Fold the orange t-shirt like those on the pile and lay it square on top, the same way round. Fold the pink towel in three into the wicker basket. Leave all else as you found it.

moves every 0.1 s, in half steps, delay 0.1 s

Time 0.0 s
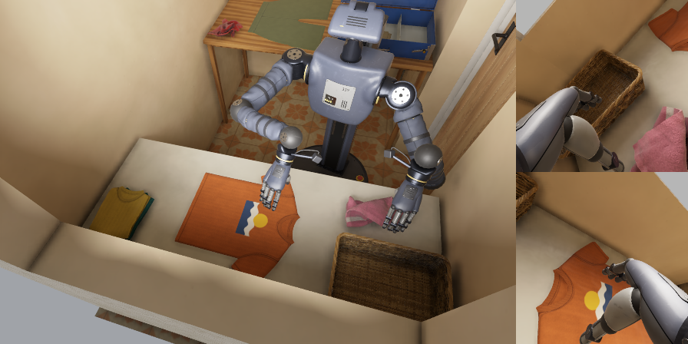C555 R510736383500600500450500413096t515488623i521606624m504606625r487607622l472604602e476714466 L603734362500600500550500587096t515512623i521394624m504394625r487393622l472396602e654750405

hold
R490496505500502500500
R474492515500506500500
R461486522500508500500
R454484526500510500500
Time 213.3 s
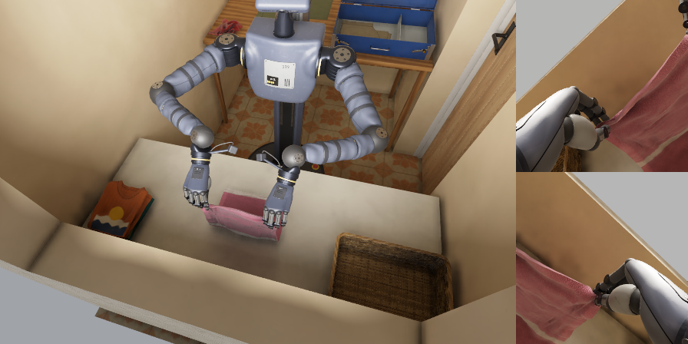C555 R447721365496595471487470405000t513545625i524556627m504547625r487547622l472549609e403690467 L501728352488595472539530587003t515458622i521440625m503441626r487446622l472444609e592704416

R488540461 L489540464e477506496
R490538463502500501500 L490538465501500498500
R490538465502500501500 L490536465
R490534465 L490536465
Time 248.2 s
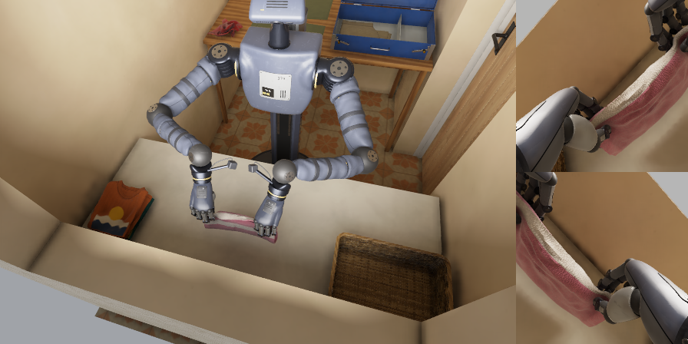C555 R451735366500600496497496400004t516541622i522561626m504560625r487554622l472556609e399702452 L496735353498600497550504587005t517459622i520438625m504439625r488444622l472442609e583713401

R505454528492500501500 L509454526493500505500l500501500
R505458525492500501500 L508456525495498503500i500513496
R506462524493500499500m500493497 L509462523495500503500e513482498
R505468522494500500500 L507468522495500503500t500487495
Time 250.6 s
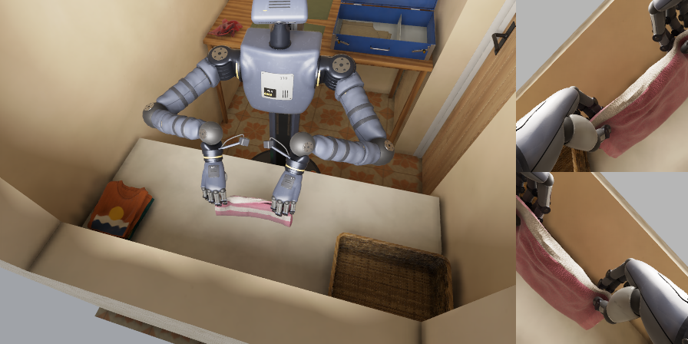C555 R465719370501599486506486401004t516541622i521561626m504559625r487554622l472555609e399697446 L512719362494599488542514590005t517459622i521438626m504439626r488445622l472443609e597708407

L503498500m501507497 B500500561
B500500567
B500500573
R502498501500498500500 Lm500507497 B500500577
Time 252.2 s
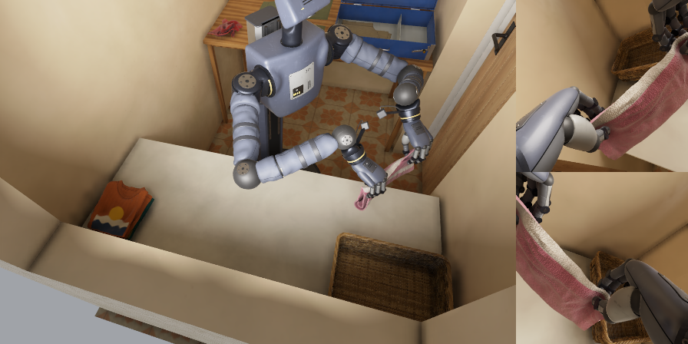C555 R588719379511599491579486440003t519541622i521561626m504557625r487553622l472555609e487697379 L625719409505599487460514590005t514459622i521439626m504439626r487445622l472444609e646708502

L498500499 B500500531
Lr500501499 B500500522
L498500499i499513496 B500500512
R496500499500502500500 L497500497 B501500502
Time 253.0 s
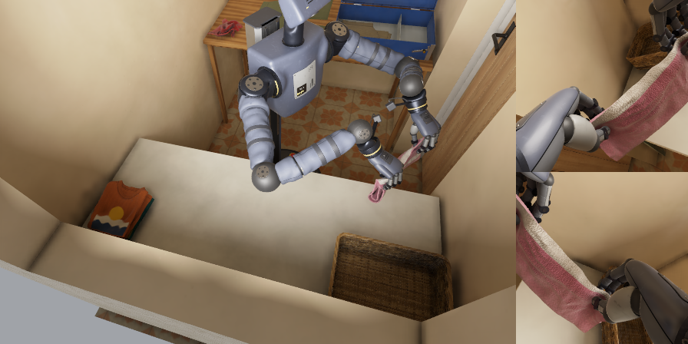C555 R599719384511599492583486445003t519541622i521561626m504557625r487553622l472555609e499697376 L633719416507599488453514587005t514460623i521440626m504439626r487446621l472444609e647708511

B520499446
R498500496 B523499439
R496500499t499515494 Lt503483493i499513495r500501500 B526498433
B528498427
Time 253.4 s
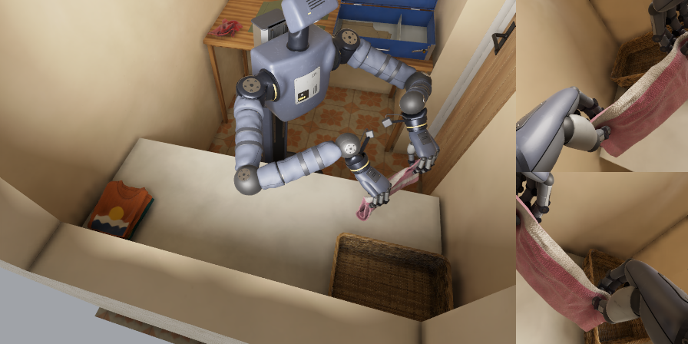C555 R584720366510599491573486433003t518541622i521561626m504557625r487553622l472555609e484697374 L623719393505599487466514593005t515460623i521440626m504440626r487447621l472445609e651708485

L498500499 B529498424
R497500497 B529498423
B529498423
Li500514495 B529498426
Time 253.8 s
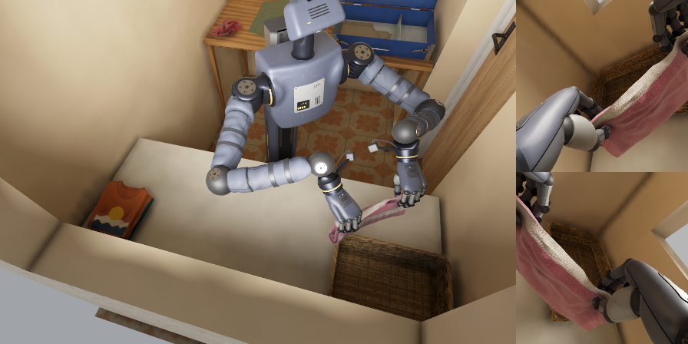C555 R557720344508599489556486419003t517541622i521561626m504558625r487553622l472555609e461697375 L601720362501599487488514598005t516460623i520440626m504440626r487447621l472445609e650708445

B527498430
B525498435
B522499443
R500498503 B518499453
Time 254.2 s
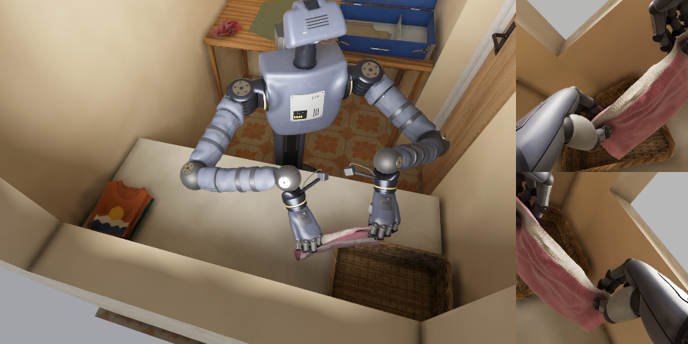C555 R528720330505599487537486408003t517541622i521561626m504558625r487553622l472555609e441697381 L575720338499599487510513599005t517460623i521440626m504440626r487447621l472445609e640708408

R503498503 L503498503 B514499463
B510499473
R503498503 L504498501 B505499486
L506500502
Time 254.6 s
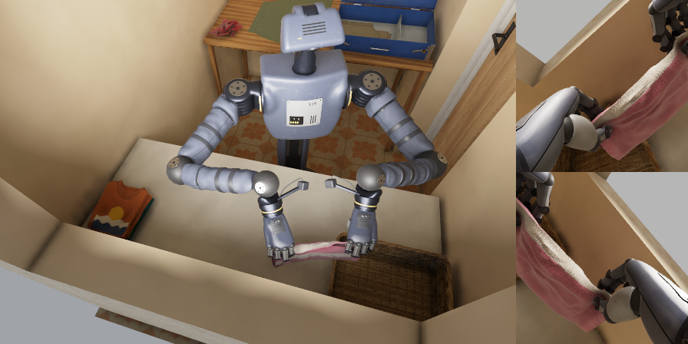C555 R511720325504599487526486405003t516541622i521560626m504558625r487553622l472555609e431697386 L559719327497599487521513597005t518460623i521440626m504441626r487447621l472445609e632708390

R503498503
hold
hold
hold
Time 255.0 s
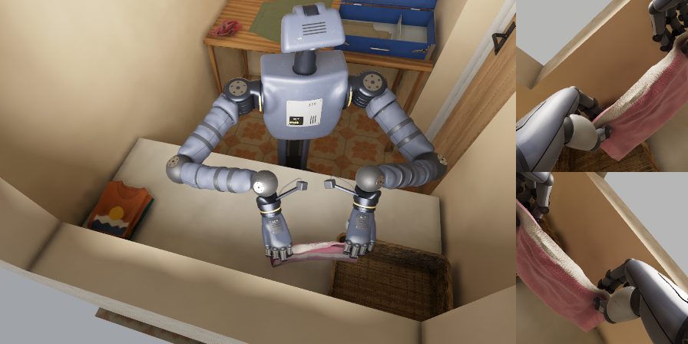C555 R511719326503599487526486404003t516541622i521560626m504558625r487553622l472555609e431698386 L559719327497599487522514597005t518460623i521440626m504441626r487447621l472445609e632708389

R500500500 B500500500
hold
hold
hold
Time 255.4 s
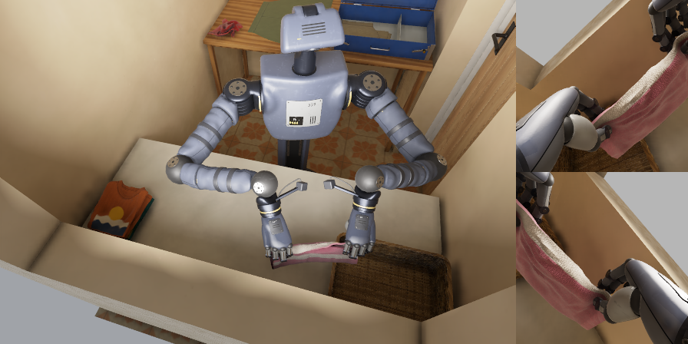C555 R511720325503599487526486404003t516541622i521560626m504558625r487553622l472555609e431698386 L558720327497599487522514597005t518460623i521440626m504441626r487447621l472445609e632708389

hold
hold
hold
hold
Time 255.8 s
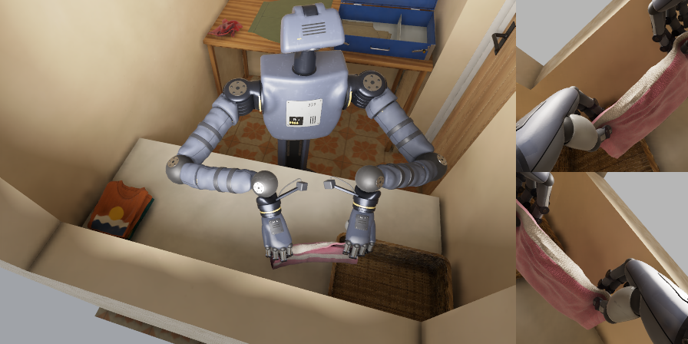C555 R511720325503599487526486404003t516541622i521560626m504558625r487553622l472555609e431698386 L558720327497599487522514597005t518460623i521440626m504441626r487447621l472445609e632708389

hold
hold
Le492514501
Le476538501
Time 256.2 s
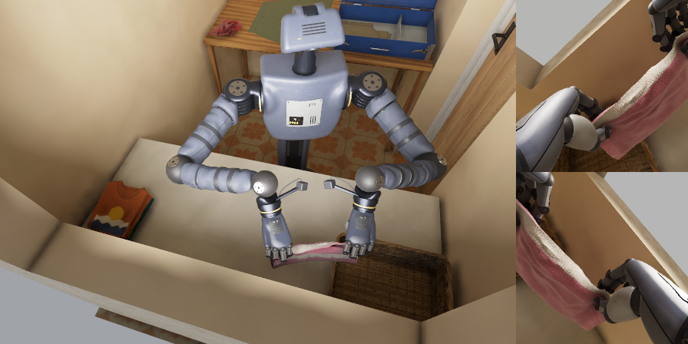C555 R511720325503599487526486404003t516541622i521560626m504558625r487553622l472555609e431698386 L558720327497599487522514597005t518460623i521440626m504441626r487447621l472445609e632708389

Le465554501
Le459556502
L500500500e455554504
Le455546504
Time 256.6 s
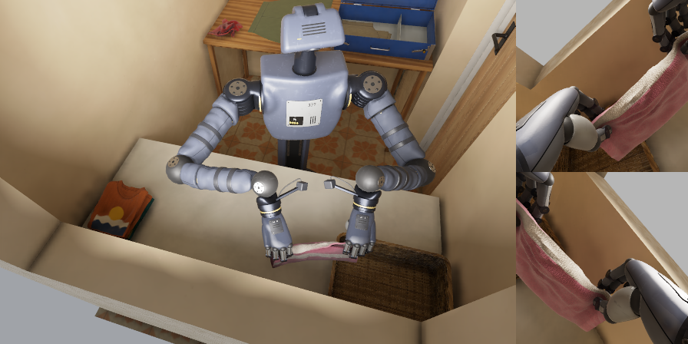C555 R511720325503599487526486404003t516541622i521560626m504558625r487553622l472555609e431698386 L558719327497599487522514597005t518460623i521440626m504441626r487447621l472445609e625718389

hold
hold
hold
hold
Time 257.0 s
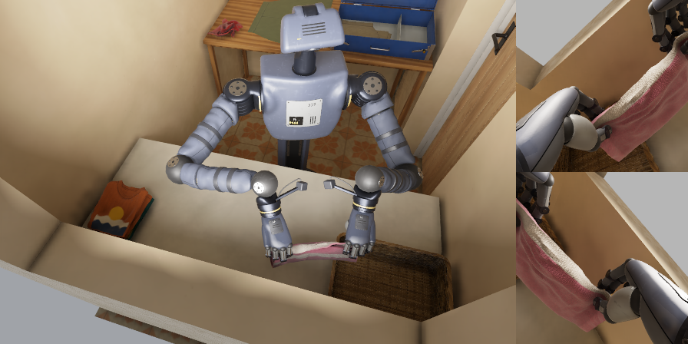C555 R511720325503599487526486404003t516541622i521560626m504558625r487553622l472555609e431698386 L558720327497599487522514597005t518460623i521440626m504441626r487447621l472445609e620724390

hold
hold
hold
hold
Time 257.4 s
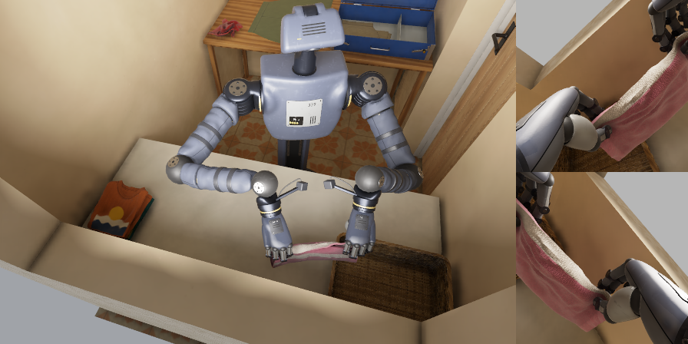C555 R511720325503599487526486404003t516541622i521560626m504558625r487553622l472555609e431698386 L558720327497599487522514597005t518460623i521440626m504441626r487447621l472445609e620724390

hold
hold
hold
hold
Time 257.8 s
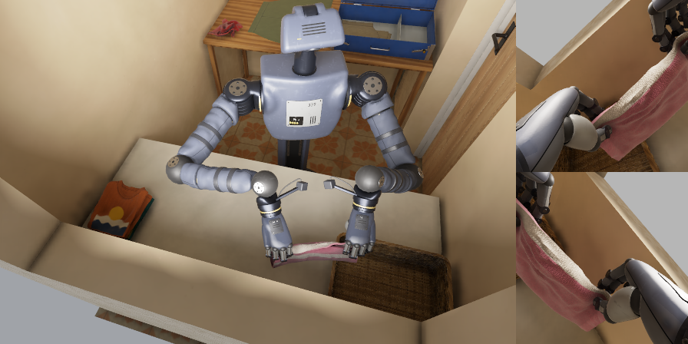C555 R511720325503599487526486404003t516541622i521560626m504558625r487553622l472555609e431698386 L558720327497599487522514597005t518460623i521440626m504441626r487447621l472445609e620724390

R516500500500502500500 L517500496500502500500
R531500500500506500500 L532500490500506500500
R545500499500508500500 L544500485500508500500
R552498500500508500500 L550500485500508500500
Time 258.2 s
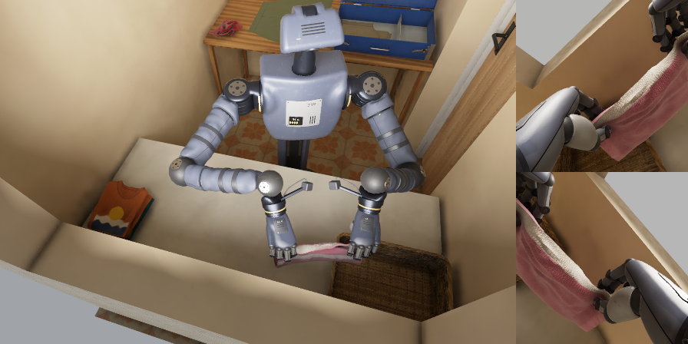C555 R515720325503599487523486404003t516541622i521560626m504558625r487553622l472555609e434698384 L562720326497599487525513596005t518460623i521440626m504441626r487447621l472445609e622724391

R557498501500508500500 L555500484500508500500
R558500502500510500500 L558498484500510500500
R564500502500512500500 L562498482499510502500
R570500502500512500500e569492475 L565500482499510502500
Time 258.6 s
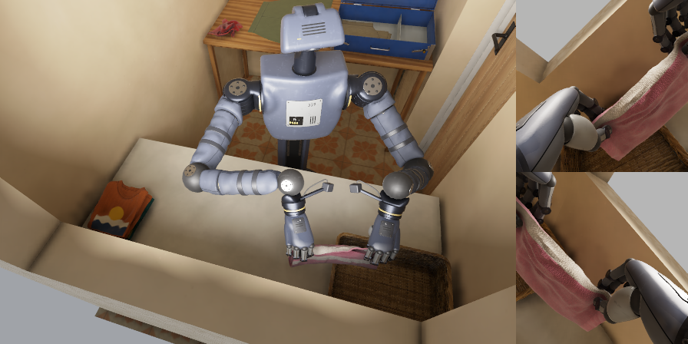C555 R528720325502599487516486402003t516541622i521560626m504558625r487553622l472555609e445698378 L574719322496599487531513594005t518460623i521440626m504441626r487447621l472445609e629723395

R571500503500510500500e572488477 L568502482500512500500
R571500503499510502500 L568500482500512500500
R571500503497510500500 L570500483500510500500
R571500506498508499500 L570500486500506500500
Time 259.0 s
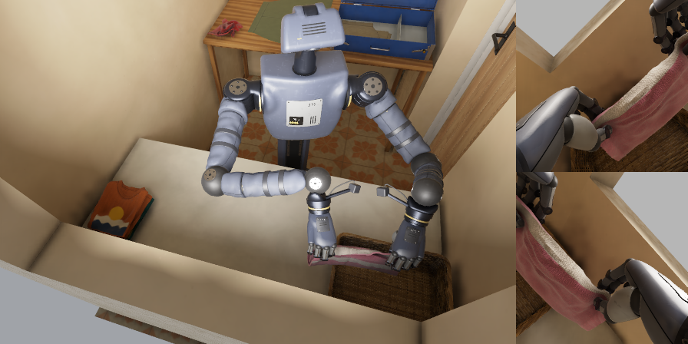C555 R543720326501599486509486401003t515541622i521560626m504558625r487553622l472555609e461696373 L589720318494599488539514591005t518460623i521440626m504441626r487447621l472445609e637722399

R570502504500508500500 L569502490500506500500
R569504506500508500500 L567502492498506499500
R564504505500506500500e568492500 L565504495498506499500
R561504505500506500500e561486502 L562506498500506500500
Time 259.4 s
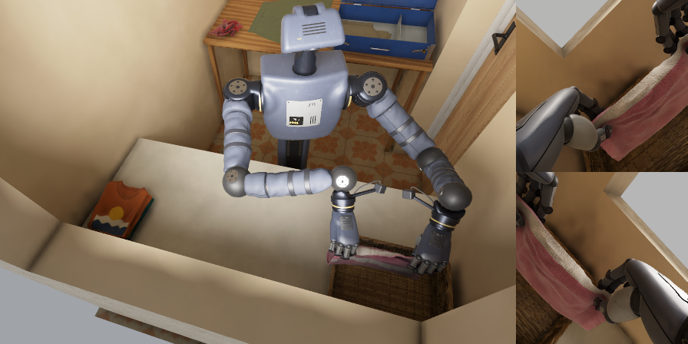C555 R558720326500599486503486401003t515541622i521560626m504558625r487553622l472555609e478695371 L604720315494599487543514589005t518460623i521440626m504441626r487447621l472445609e642720403

R556504505500506500500e557480504 L558506500500506500500
R550504506500506500500e549472505 L554504501500504500500e512498513
R543504505e541464504 L547502501500504500500
R536504504498504499500e533468504 L538504501
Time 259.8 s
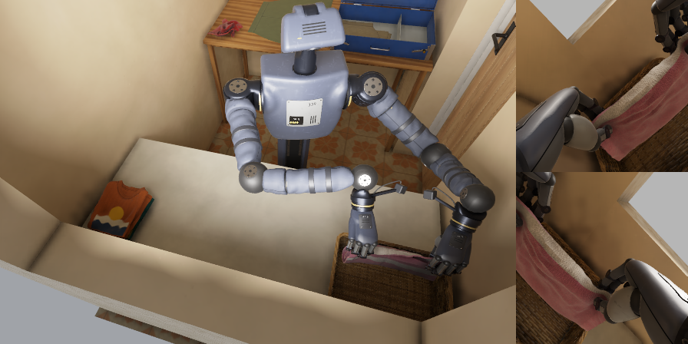C555 R570722327499599486498486401003t515541622i522560626m504558625r487553622l472555609e490691372 L616722315493599488547514587005t519460623i521440626m504441626r487447621l472445609e646718406

R520502501 L521500500
hold
hold
hold
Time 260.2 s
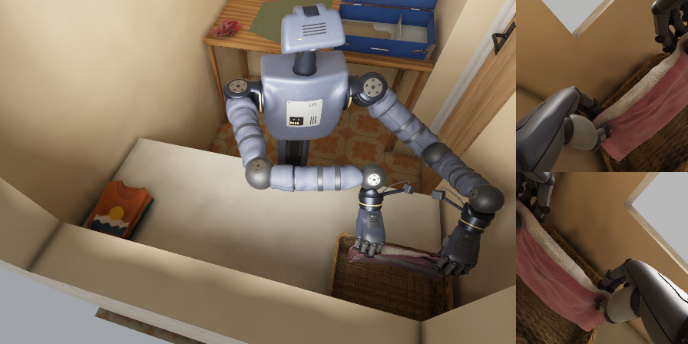C555 R574722328500599486497486401003t515541622i522560626m504558625r487553622l472555609e496687373 L620722315493599488547514587005t519460623i521440626m504441626r487447621l472445609e647718407

hold
L502500501
hold
R499500502 L502500501
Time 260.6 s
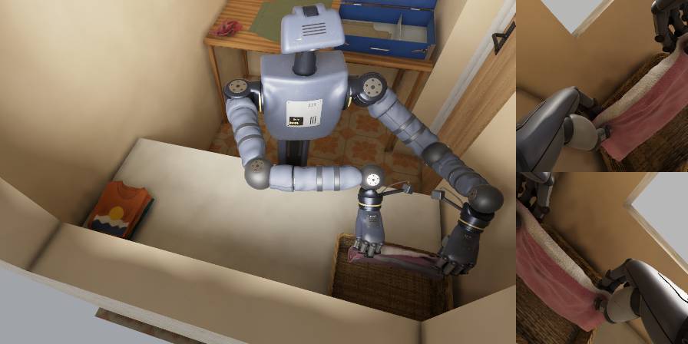C555 R574722328500599486497486401003t515541622i522560626m504558625r487553622l472555609e495687372 L620722315493599488547514587005t519460623i521440626m504441626r487447621l472445609e647718407

R499508504e500498500 L502508501
R500516506e498494499 L503516505
R503522505e500494500 L505522507
R503524505e500498500 L505526507
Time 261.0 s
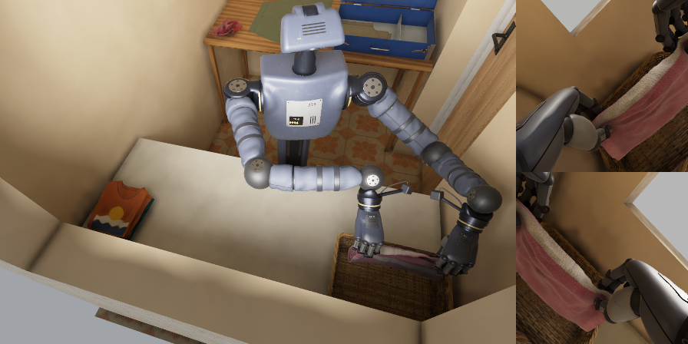C555 R574725328500599486497486401003t515541622i522560626m504558625r487553622l472555609e495686372 L620725316493599488547514587005t519460623i521440626m504441626r487447621l472445609e648719408

R505524507 L506524505
R502530510 L505530507
R502532507 L503530505
R502534504 L503534505
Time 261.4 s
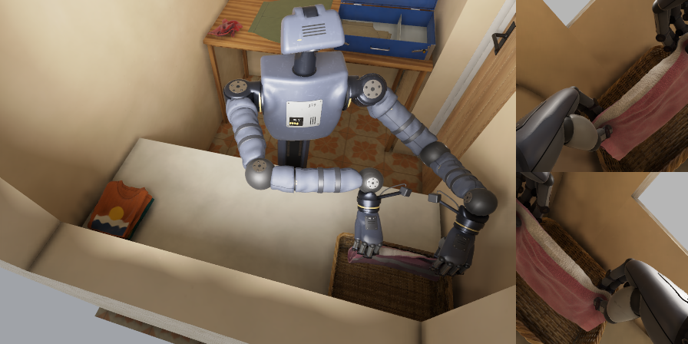C555 R576730330500599486497486401003t515541622i522560626m504558625r487553622l472555609e496688373 L621730317493599488547514587005t519460623i521440626m504441626r487447621l472445609e648722411

R502536504 L505534504
R502538504 L503536503
R499540502502500501500 L502538501
R497540500503500500500 L500540500501500498500
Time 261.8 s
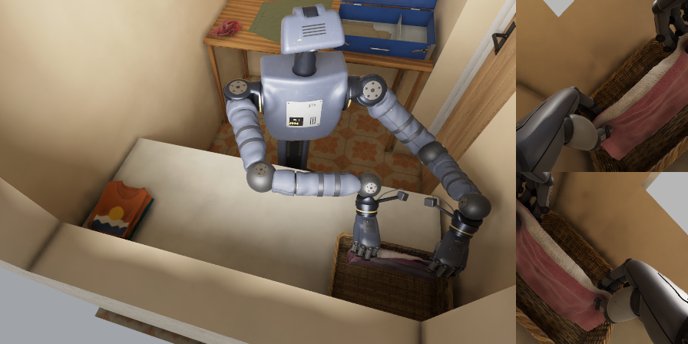C555 R576738330500599486497486401003t515541622i522560626m504558625r487553622l472555609e496692373 L622738318493599488547514587005t519460623i521440626m504441626r487447621l472445609e649725414

R497542500503500500500 L500542500503500497500
R498544499503500500500 L500542497
R498544499503500500500 L500542497504500498500
R498540496504500501500 L498540496
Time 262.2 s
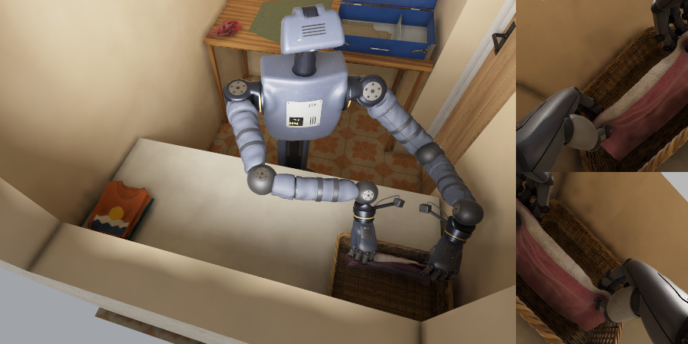C555 R576747330500599488497488401003t515541622i522560626m504558625r487553622l472555609e496697374 L622747317494599490547512587005t519460623i521440626m504441626r487447621l472445609e648728416

R497536492506500500500 L498536490504500498500
R495532485506500500500 L496532483505500497500
R490532475506500500500 L492528475504500495500
R489530467507500501500m500494498 L490526468504500495500
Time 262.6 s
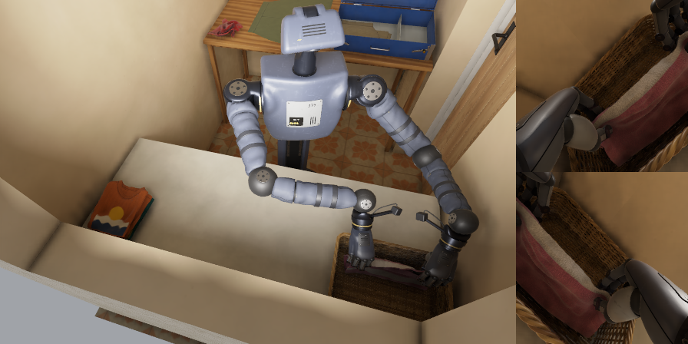C555 R575754328500600492497492400003t515541622i522560626m504558625r487553622l472555609e497701374 L621755315496600493548508588005t519460623i521440626m504441626r487447621l472445609e645730414

R489528464507500501500 L490526465505500497500
R489526467506500500500 L491526464505500497500
R489526470506500500500t502516494i499486496l501499500 L492526469505500497500
R491526471506500500500 L492524472505500497500
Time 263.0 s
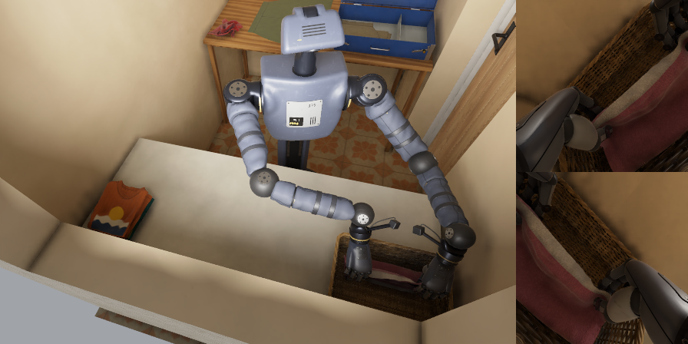C555 R573760321500600497497497400003t515541623i522560626m503558625r487553622l472555609e498704375 L619761308498600497548503588005t519460623i521440626m504441626r487447621l472445609e639729407

R491524474506500500500m501494497r500499499 L494522474503500497500l500501500
R492524475t502517493i498486495m501493497r500498499l500499500 L494522474503500497500
R492522475504500501500t502518493 L494520476503500497500
R491520477504500501500 L495516478503500497500
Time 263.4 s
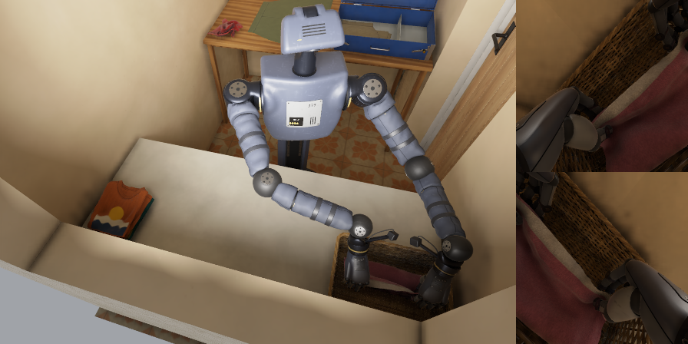C555 R572766315500600500497500400003t515541623i521559626m504557625r487552621l473554609e500706376 L618766302500600501548499588005t519460623i521440626m504441626r487447621l472446609e634728401

R491516477504500501500l500499500 L495516478504500498500
R493514478506500500500i499485495 L495514478505500497500
R493514481 L496510480
R492512485503500500500 L496508483503500497500
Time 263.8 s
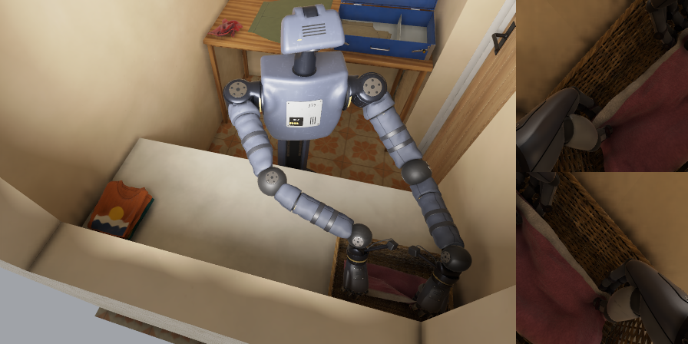C555 R571769310500600504497504400003t515541623i521560626m504557625r487551621l473553609e504707378 L616769298502600504548496587005t519460623i521440626m504441626r487447621l472446609e628725395

L499506492
R495504496
hold
hold
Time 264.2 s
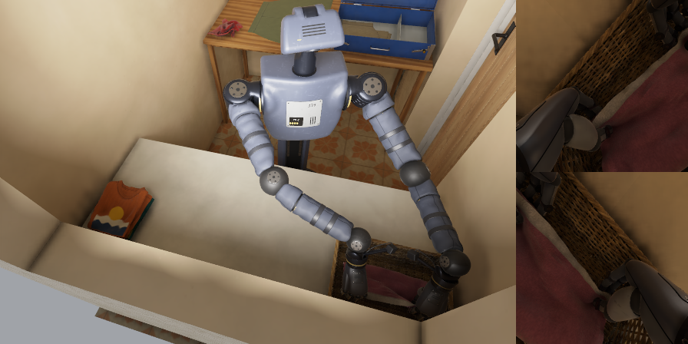C555 R570770309500600505497505400003t515541623i521560626m504557625r487551621l473553609e505707379 L616770296503600505548494587005t519460623i521440626m504441626r487447621l472446609e626723392

R497502497 L501500498t499484494i499513496
R497502495t501511496i500489496m500495498r500502501l500502500 L500500497t498486495i499512496m500506497
R498502493t500501499i500495498m500499499r500506501l500506500 L498500496t498490497i499509497m500504498r500498500l500498500
Rt500493501i500500499m500503500r501508500l500507500 Lt497500500i499503499m500500499r500494500l500494500
R498500496t499491501i499502499m500504500r501508500 L498500496t497507501i500499499m500498499r500492500l501494500
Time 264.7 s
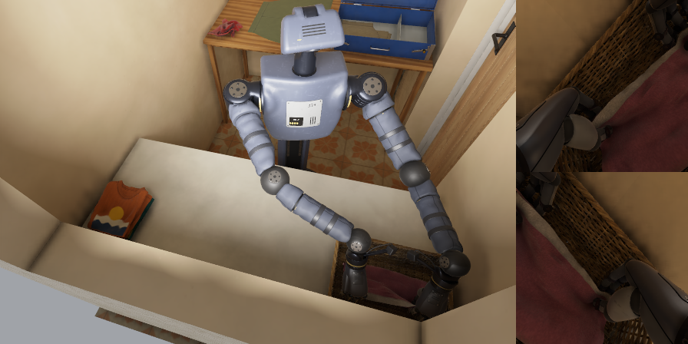C555 R570770308500600505497505400004t516540623i522560626m504558626r487553622l473555609e506707379 L616770295503600505548494587005t518461623i521440626m504441626r487447621l472446609e625723391

R500500494m500504500r500506500l500506500 L498500496t496507501m500498499r500493500l500494500
R500500494t499492500i500504499m500504500r500506500l500507500 L498500496t497509500i500496499m500495499r500493500l500493500
R501500496t499493500m500503500l500506500 L497500497t497507500m500496500l500494500
R501500496t500491500i500504500m500504500r500505500l500506500 L495500496t499508500i500495500m500495500r500495500l500493500
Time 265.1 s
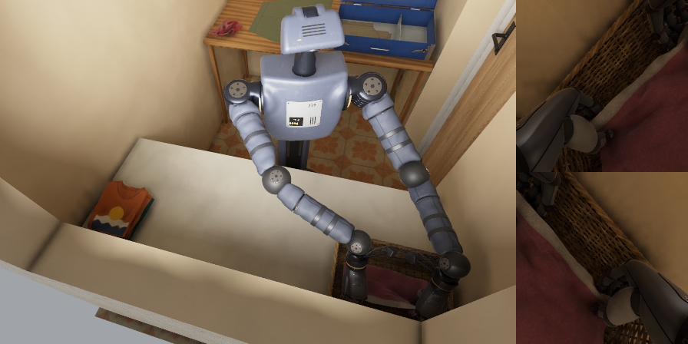C555 R570770307500600505497505400016t515531624i521562625m504562625r488562622l473563609e508707379 L615770295503600505548494587015t515468624i521438625m504438625r487438621l472438609e625722391

R501500496t500492500i500504500m500504500r500504500l500505500 Lt500504500m500496500r500496500l500495500
R498500496t500492500i500504501m500504500r500504500l500504500 L497500497t501503500i500496500m500496500r500495500l500495500
R500500497t500493500i500505500m500505500r500505500l500505500 L498500496t501503500i500496500m500496500r500496500l500496500
R501500496t500494500 L497500495i500496500m500496500r500496500l500496500
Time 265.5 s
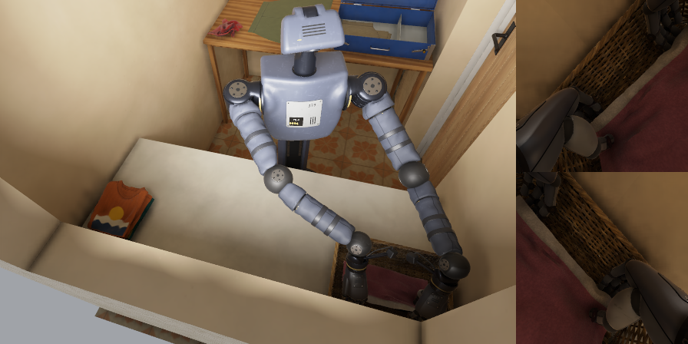C555 R570770306500600505497505400030t515522624i521567625m504567625r488567622l473570609e509707380 L615770294503600505548494587027t515474624i521433625m504433625r487433621l472431609e624722390

R501500496t500497500
Lt500501500m500499500
Rt501501500
Rt501502500
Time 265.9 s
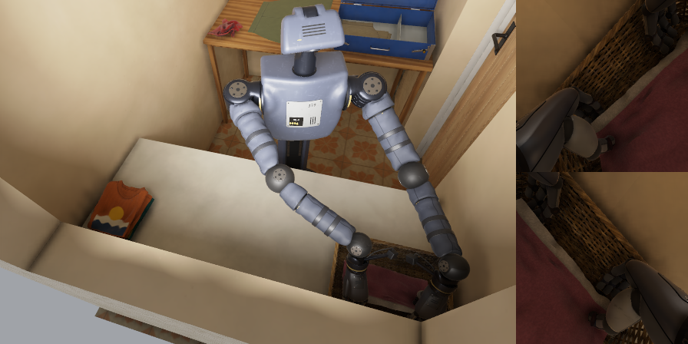C555 R570770305500600505497505400037t515518624i521571625m504571625r488571622l473573609e510706380 L614770293503600505548494587033t515477624i521429625m504429625r487429621l472427609e623721389

Rt501503500
hold
Rt500503500
hold
Rt500502501i500501500m500501500r500501500l500501500 L500498500t500501500m500499500r500499500l500499500
R498488499 L500488500
R500476500m500502500r500501500l500501500 L500476500499500502500t500502500i500499500r500499500l500499500
R499466502497500500500e486478488 L499464502
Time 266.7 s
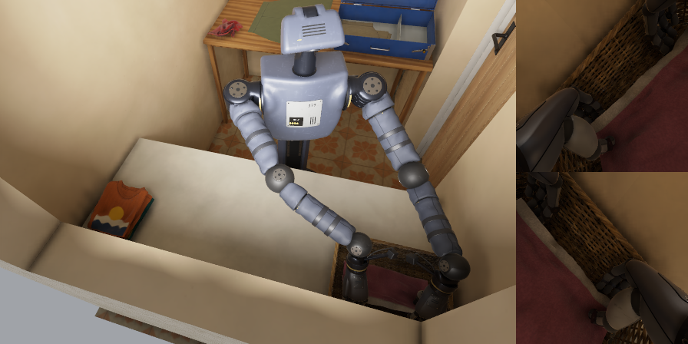C555 R570769305500600505497505400034t515522625i521571625m504571625r488572622l473574609e510706380 L614769293503600505548494587034t515477624i521429625m504428625r487428621l472426609e623721389

R500460503t500498500i500502501m500502500r500502500l500502500e483476489 L499460502499500502500t500502500i500498500m500498500r500498500l500498500
R500454503497500500500i500502500 L500456503496500502500t500502500i500498500
R500456506497500500500t500497499i500503500m500502500r500503500l500503500 L500456506496500502500t500503500i500497500m500497500r500497500l500497500
R501454508494500500500t500497500m500502500 L501454508496500502500
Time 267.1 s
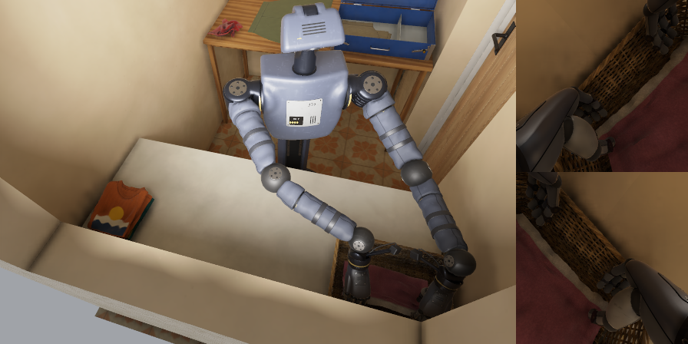C555 R570761305500600503497503400037t515521625i521573626m504573625r488574622l473576609e506702378 L614761293501600503548497588037t515479624i521427625m504427625r487426622l472425609e625719390

R501454514494500500500t500497500i500502500m500503500r500502500l500503500 L500454513495500503500t500503500i500497500m500497500r500497500l500497500
R500456518494500500500t500497500i500502500r500502500 L499458517495500503500
R499460520496500499500t500497500i500503500m500503500r500503500l500503500 L500462518496500502500t500503500i500497500m500498500r500498500l501497500
R500468518496500499500i500502500r500502500 L500468516497500503500
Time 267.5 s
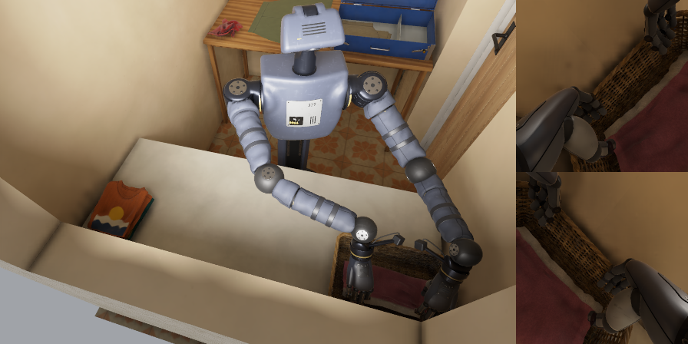C555 R570751308500600499497499400043t515518625i521576625m504576626r487576622l473579609e501698375 L614751296500600499548501588044t515482624i521424625m504424625r487423621l472421610e630720393

R501474514t500499500l500501500 L500472513497500503500i500499500
R501486508 L499484510
R500496503500500500500
hold
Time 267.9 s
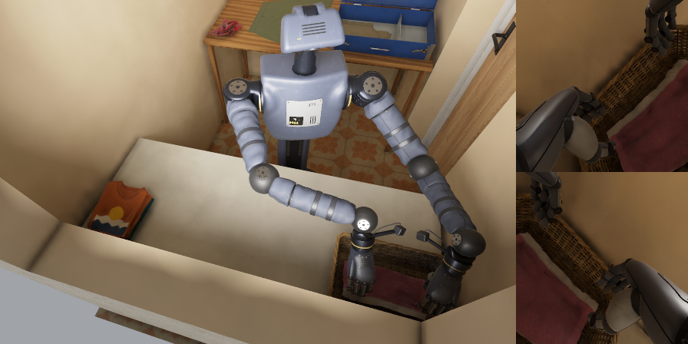C555 R570746311500600497497497400047t515516625i521577625m504578626r487578622l473580609e498696374 L614746299498600497548503588047t515484624i521422625m504423625r487422621l473419609e633720395

hold
hold
R499500502
R499504504 L502504501501500498500
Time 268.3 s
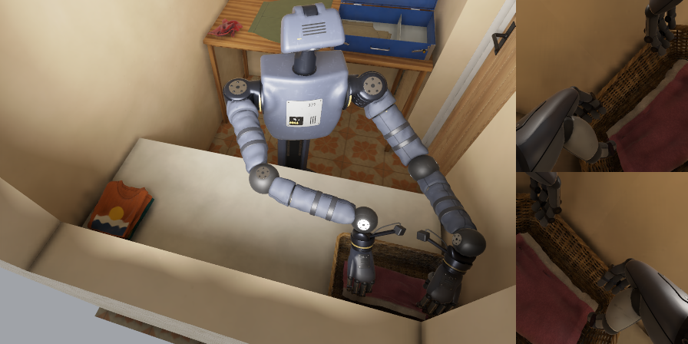C555 R570746311500600497497497400047t515516625i521577625m504578626r487578622l473580609e498696374 L614746299498600497548503588047t515484624i521422625m504423625r487422621l473419609e633720395

R499514510504500501500 L505514504504500498500
R500522513507500501500 L506522505505500497500
R500528516508500499500 L508528506507500495500
R498532514511500499500e502508501 L508532506510500495500
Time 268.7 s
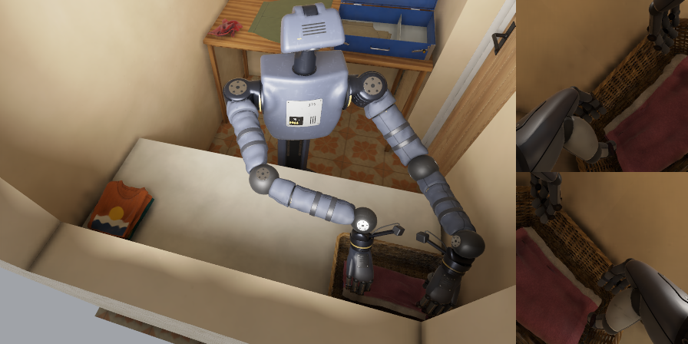C555 R570749313500600500497500400047t515516625i521577625m504578626r487578622l473580609e498698374 L615749299500600500548500588047t515484624i521422625m504423625r487422621l473419609e633721395

R497534513513500500500 L507534504511500493500
R498536509511500499500 L504536501511500493500
R499538504511500499500 L503538500511500493500
R500536500510500501500 L501538498510500495500
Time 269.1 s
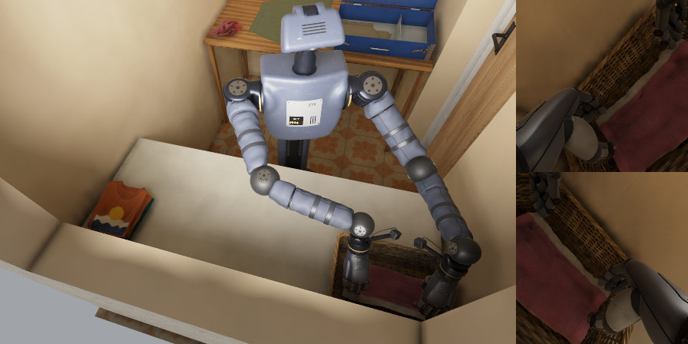C555 R570757316500600509497509400047t515516625i521577625m504578626r487578622l473580609e498700375 L617757300504600508548491587047t515484624i521422625m504423625r487422621l473419609e631720394

R498536496506500500500 L500536497
R498536493503500500500 L498534493501500498500
R495532488 L497532492
R495528485 L495528490
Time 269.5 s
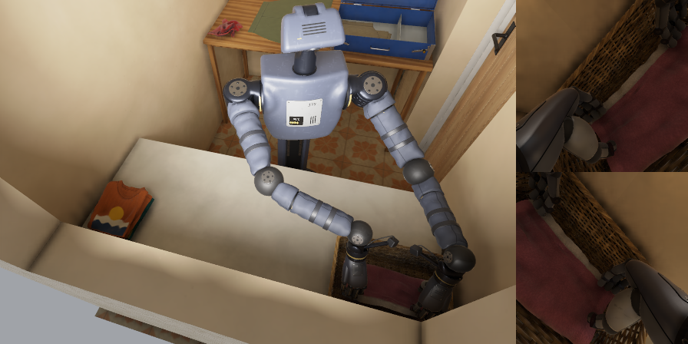C555 R569765315500599514497514401047t515516625i521577625m504578626r487578622l473580609e501704377 L617765299506599512548487587047t515484624i521422625m504423625r487422621l473419609e628721392

R495524485500500500500 L497524492501500498500
R498518490 L498516493
R498508496
Rm501500500 L500502500
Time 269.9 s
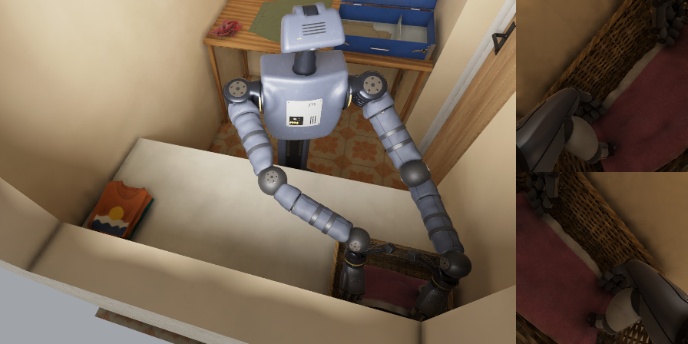C555 R569769312500599514497514401047t515516625i521578625m504578625r487578622l473580609e504706378 L616769298507599512548486587047t515484624i521422625m504423625r487422621l473419609e625720390

hold
L500502500
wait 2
R500488500 L500488500499500502500
R501476498498500499500 L500474500m500499500
